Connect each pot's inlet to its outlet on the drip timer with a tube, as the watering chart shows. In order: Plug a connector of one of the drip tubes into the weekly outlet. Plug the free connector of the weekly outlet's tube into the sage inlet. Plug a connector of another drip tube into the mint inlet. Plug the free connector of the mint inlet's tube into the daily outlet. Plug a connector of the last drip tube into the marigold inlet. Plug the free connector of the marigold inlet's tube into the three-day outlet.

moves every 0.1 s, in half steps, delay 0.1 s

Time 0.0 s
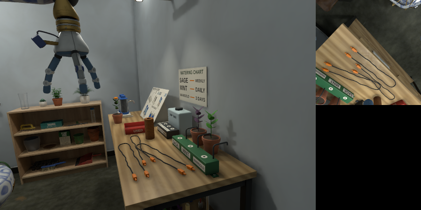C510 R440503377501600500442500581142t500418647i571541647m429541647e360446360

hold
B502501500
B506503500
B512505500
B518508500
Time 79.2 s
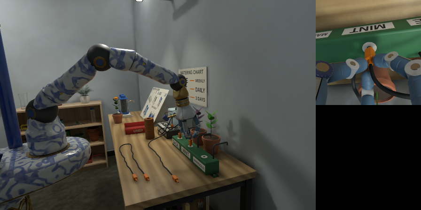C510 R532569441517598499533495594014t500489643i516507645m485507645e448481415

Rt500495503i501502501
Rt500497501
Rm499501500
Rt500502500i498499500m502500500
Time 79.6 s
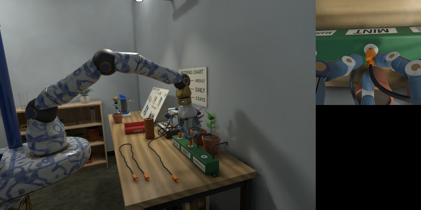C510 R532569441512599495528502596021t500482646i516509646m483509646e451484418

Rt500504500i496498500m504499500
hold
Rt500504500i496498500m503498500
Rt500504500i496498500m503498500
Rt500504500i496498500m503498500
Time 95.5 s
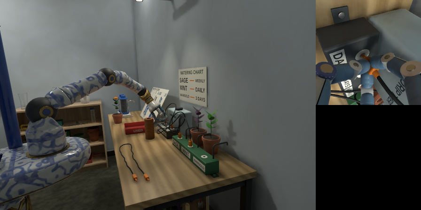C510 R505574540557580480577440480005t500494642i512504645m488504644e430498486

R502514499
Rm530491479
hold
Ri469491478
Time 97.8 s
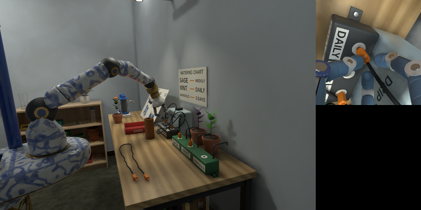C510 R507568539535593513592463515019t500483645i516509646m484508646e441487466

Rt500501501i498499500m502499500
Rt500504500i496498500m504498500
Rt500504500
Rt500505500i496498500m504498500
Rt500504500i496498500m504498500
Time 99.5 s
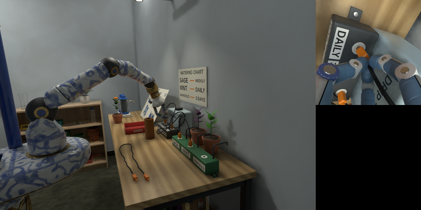C510 R507568539535593513592463515001t500492646i509504648m493503647e441487466

R497506500t500521487i470484477m527485477
R496512498i470484476m528485476
R496518498498502501500t500519488i472485479m526486479
R499526498498504501500t500515491i476488484m521488484
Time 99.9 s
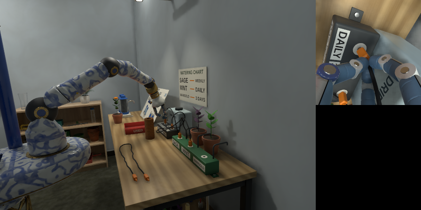C510 R506568539536593513592463515001t500492646i509504647m494503647e441486466

R500532500500508500500t500511494i481491489m516491489
R500536500498514501500t500505498i487494494m511495494
R500542500498520501500t500503499i489495496m508496496
R500544503498522501500
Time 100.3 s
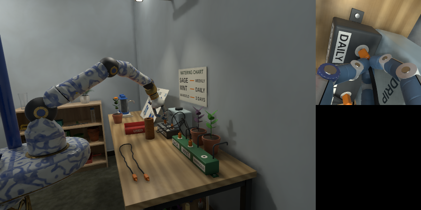C510 R505570538537592511592462509000t500494645i510504647m493503647e440487467

R500544503497524502500
R500544503497524502500e504532522
R501544502498518504500e506528515
R501542502498514504500e506526515
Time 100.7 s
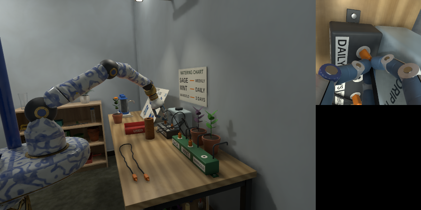C510 R505571538539592505592461493000t500496644i510507647m493505647e439489471

R501534502e507522512
R503524500e505514506
R504514502
R504508502498500504500
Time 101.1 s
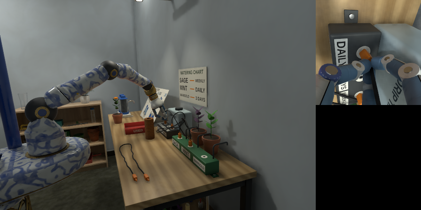C510 R505571538539592502591461487000t500496644i510507647m493505647e438490472

R503508500
R501508502i488494495m509495495
hold
hold
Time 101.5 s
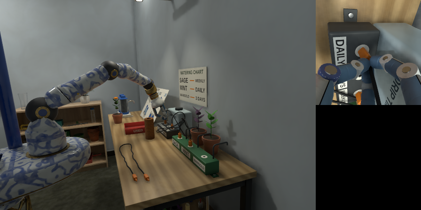C510 R506570538538592502592463487000t500494645i510505647m493503647e438490472

R501500502500500500500
hold
Rt500504498i487494494m510495494
Rm511495494
R500500500t500506497i485493493m512494493
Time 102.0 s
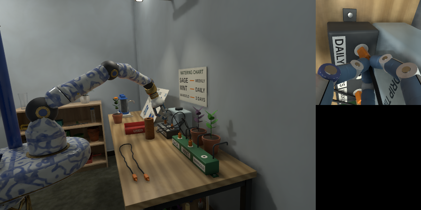C510 R506569538538592502592462487001t500494646i510504648m493503647e438490472

Rt500507496i484492492m513493492
Rt500508496i483492491m514493491
Rt500509495i482491490m515492490
R500500500i481491489m516492490
Rt500510494i480490488m517491488
Rt500511493i479489487m518490487
Rt500512493i478489486m519490487
Rt500513493i477488486m520489486
R500504500t500510494i480490487m518491488
R498510501t500498498i493498494m505499494
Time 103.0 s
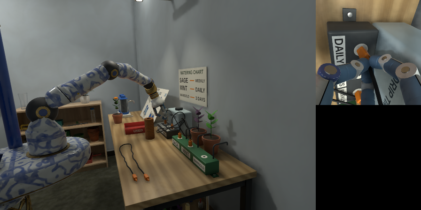C510 R506569538538593502592463487000t500494646i510504647m493503647e438490472

R498514501t500483501i509507499m488508499
R498512501498500501500t500476502i516511500m481512500
Rt500473504i518513501m480512502
Rt500487501i513508501m487508501
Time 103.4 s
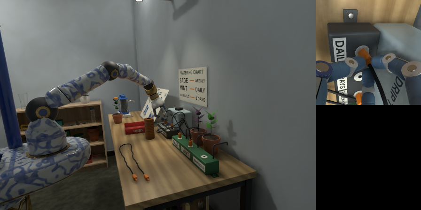C510 R506571539538593501592463487019t500481646i515508646m486508645e439490473

Rt500497500i507504500m495503500
Ri506504501
Ri506505501
R503498500
R500490500i507506501
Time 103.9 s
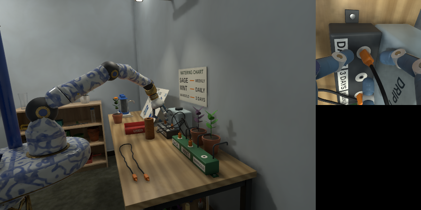C510 R505571539538593501592463488042t500469647i523512646m474515646e438490473

R493476500i507507502
R484454499
R472428499
R468408494498498501500i499500500
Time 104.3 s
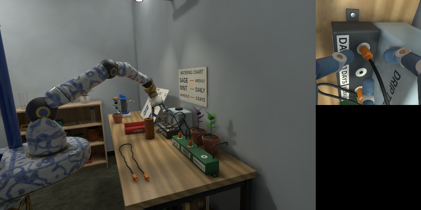C510 R504568538538593501592463488046t500469647i528516647m474515646e437487472

R475404483495494504500i497497499
R486424461490486510500
R488460427477474517500i497497499
R488492400471466521500e514478448
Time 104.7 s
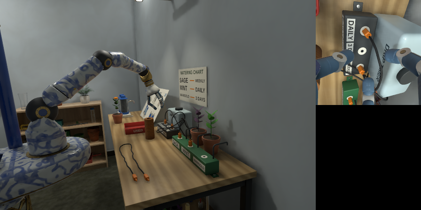C510 R498547534535594500594465494046t500469647i528516647m474515646e432477467

R486512391469460523500i499499500e517480443
R486518386468458524500
R484518385468460524500
R484518385469462525500
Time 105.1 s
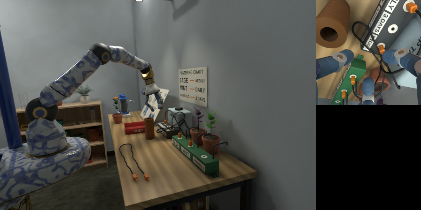C510 R495548511522597487594482528045t500469647i526515646m474515646e434471454

R484518385469462525500
R484520385471462524500
R486522386472464526500
R486526386471466529500
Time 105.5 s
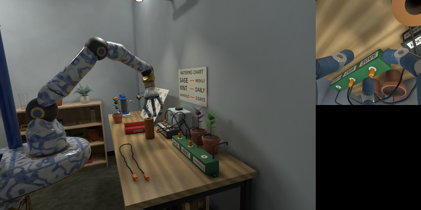C510 R491552486512595471583506555045t500469647i526515646m474515646e434467445

R487530388471466529500e512504466
R487532388471466529500e513506468
R487532388470464530500e513506473
R487530388468462531500e512506476
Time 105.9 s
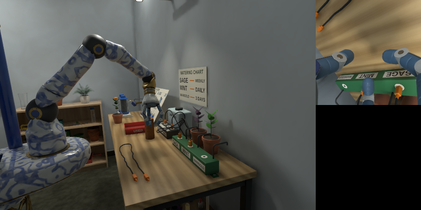C510 R488558461503589454562534570045t500469647i526515646m474515646e436467437

R486530391468460531500e510506480
R486530393468460531500e511508482
R484532395468460531500e513512483
R486540396470462530500e517516483
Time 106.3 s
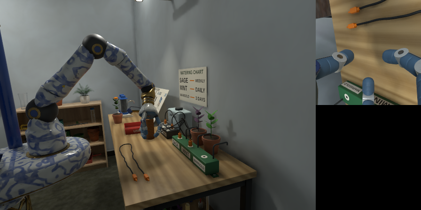C510 R484564437500576435529562573045t500469647i526515646m474515646e438468432

R489550401472468526500
R493552416480478520500
R496548438490488510500
R499536461495496504500
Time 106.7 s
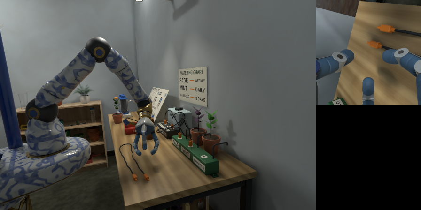C510 R482573418503564423502577564045t500469647i526515646m474515646e442472429

R500518483498498501500
hold
hold
hold
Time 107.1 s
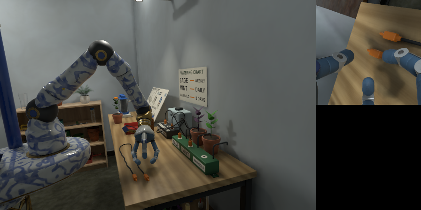C510 R482579410504561421497579561045t500469647i526515646m474515646e444474427

R504506495500502500500t500506500i496498500m504498500
R505514486500504500500
R505524476500504500500t500506500i496498500m504498500
R504530472502504499500t500504500i496498500m504498500
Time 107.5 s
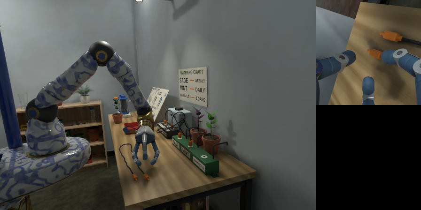C510 R482580409503561421498579561038t500473647i524514646m476514646e445476427

R503530473502504499500t500505498i495497498m505497498
R502528476500504500500t500501500i499499500m501499500
R503520483i499499500m501499500
R502514489i500500501
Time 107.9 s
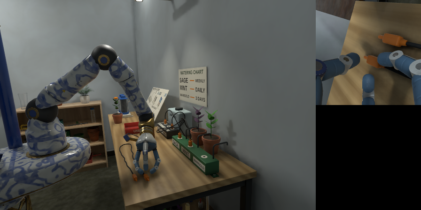C510 R483587403500562421500579562028t500479646i520511646m481511645e448480425

R498510494
R499508498e504506492
R500506500
Rm500502501
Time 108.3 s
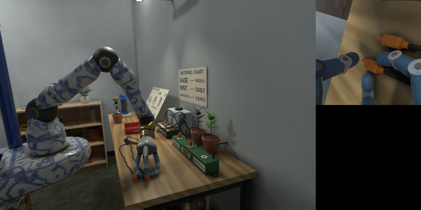C510 R483589402500561421500579561029t500477647i520510646m480510646e449481424

Ri500503501
Ri500504501m500504501
Rm499504501
Ri500505501
Rt500503500i497502501m502502501
Rt500509500i493498501m507498501
R500504500t500506499i496500500m504500500
Rt500506498i492498497m508498497
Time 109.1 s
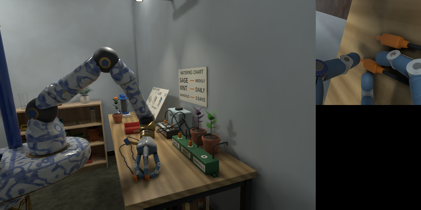C510 R483589402501562421500579562024t500480647i518508647m482508647e450482424

Rt500510495i485494493m514494493
R499502498t500515492i480490488m520490488
Ri481491489
Rt500508496m519493489
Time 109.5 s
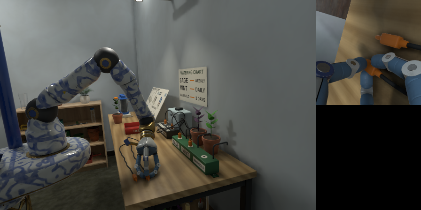C510 R483590402500562421500579562008t500491643i512504645m487504645e450482424

Rt500506497
hold
Rm520494489
hold
hold
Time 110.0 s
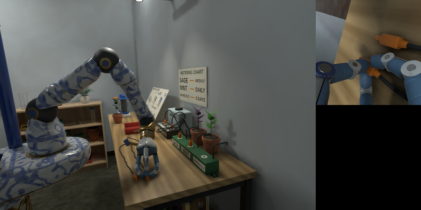C510 R483590402500562421500579562007t500492642i512504644m487503645e450482424

R500482500502500499500t500507496i481493489m521494488
R503462500504502499500
R512438499516508495500
R522422499531514492500
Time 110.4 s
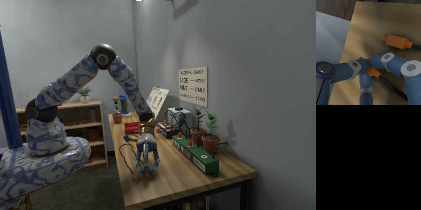C510 R483586402500563422500578563006t500492642i512504644m487503645e448479423

R529430499542520489500
R533446498547526490500m522495488
R539460499550528490500e466482438
R543466498550530490500t500506497
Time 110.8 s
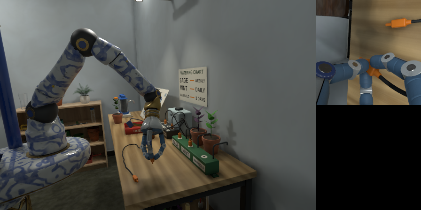C510 R489572402496582443516557581006t500492642i512504644m487503645e436467413

R548466497550532490500m522495487
R553464501550532488500
R558462504548532484500
R564464505547532483500
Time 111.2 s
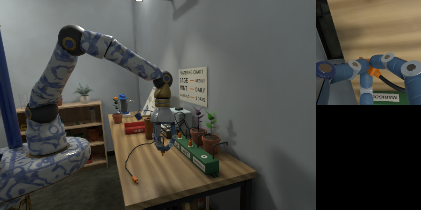C510 R501563403495598483542518589006t500492642i512504644m487504645e432467401

R570474510547532480500
R571486515546530478500
R571494519546530478500i480494489
R570500520545534477500
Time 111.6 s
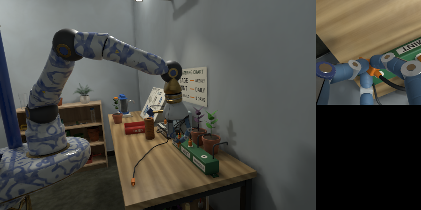C510 R516558407510598516561481577006t500492642i512504644m487504645e432472392

R570502520542538476500m523495487
R569504519538540477500e500534460
R562524516535538479500e504540462
R552544514531534482500
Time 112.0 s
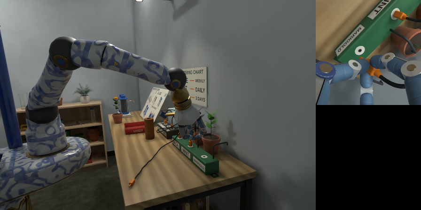C510 R530558411530588536572454552006t500493642i512505645m487504645e433479384

R534552509520524487500
R514548505i480494488
R502530503503504498500
Rm523495486
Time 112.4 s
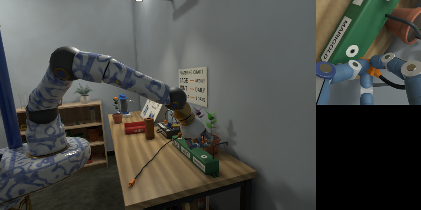C510 R538567413544579542575441531006t500493642i512505645m487504645e436487379

R498502501500500500500
hold
hold
R499504498i478493487m525495485
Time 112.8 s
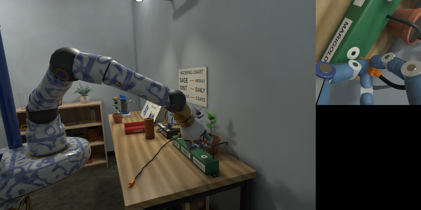C510 R538568413545579542575441530006t500493642i512505644m487504645e436488378

R500508497500500497500t500507496i477493486m526494484
R500512497501500494500
R499514498
R499514498500500497500t500506497
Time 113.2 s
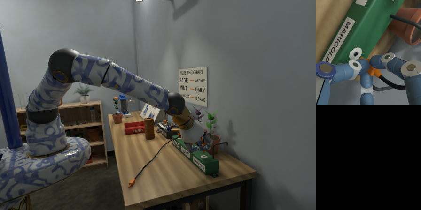C510 R538571413547578543573439530006t500493642i512505644m487504645e435489377

R500512500
Rm526494483
hold
hold
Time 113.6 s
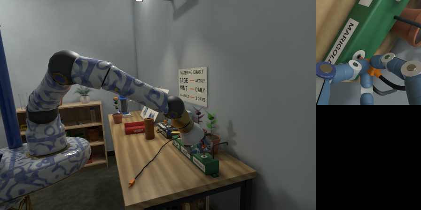C510 R538573413547577543573439530006t500493642i512505644m487504645e436490376

R499500498498500501500t500509494i473490481m530491478
R499504498t500510494i472490480m531491477
R500506500i471490480
R500508500
R500510500m532491477
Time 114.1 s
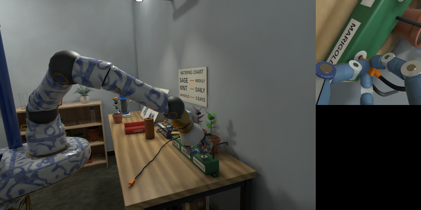C510 R538573413547578542573439531005t500493642i512504644m487504645e436490377

R500510500
R498510501
R498512501t500508496i471490480
Rm531490478
